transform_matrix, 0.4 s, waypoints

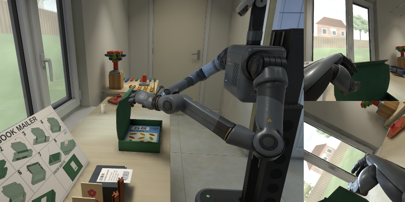R 661 -250 902, 72 66 22, 68 -73 -4, 28, tips 17 24 124, 25 69 125, 6 69 124, -15 69 121. L 572 91 948, 34 -73 -59, -84 5 -54, 28, tips 17 -25 124, 26 -69 124, 6 -69 125, -15 -69 121. Base. Camera 467 1025 1242, 5 -96 -29, -100 -6 1
right matrix: -0.140 0.684 0.716 0.661 -0.179 -0.728 0.662 -0.250 0.974 -0.036 0.224 0.902; gripper: 0.028; thumb: 0.017 0.024 0.124; index: 0.025 0.069 0.125; middle: 0.006 0.069 0.124; ring: -0.015 0.069 0.121
left matrix: -0.422 -0.841 0.338 0.572 -0.683 0.049 -0.729 0.091 0.597 -0.538 -0.595 0.948; gripper: 0.028; thumb: 0.017 -0.025 0.124; index: 0.026 -0.069 0.124; middle: 0.006 -0.069 0.125; ring: -0.015 -0.069 0.121
base: 0.000 0.000 0.000

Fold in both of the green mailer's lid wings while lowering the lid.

right matrix: -0.140 0.684 0.716 0.661 -0.179 -0.728 0.661 -0.250 0.974 -0.036 0.224 0.902; thumb: 0.017 0.024 0.123; ring: -0.014 0.069 0.121
left matrix: -0.595 -0.751 0.285 0.581 -0.352 -0.075 -0.933 0.109 0.722 -0.656 -0.220 0.939; ring: -0.014 -0.070 0.121
base: 0.000 0.000 -0.001
